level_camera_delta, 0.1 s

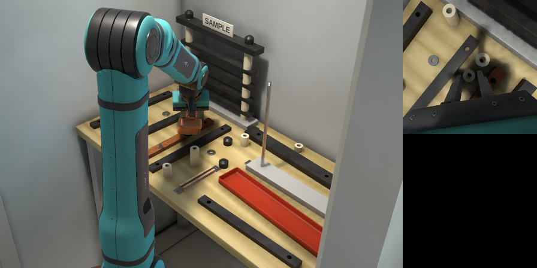R -31 926 1411, -2 93 36, 100 0 5, 34. Camera 945, 0 57 82, 100 0 0

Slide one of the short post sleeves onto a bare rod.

R500500500500500500466
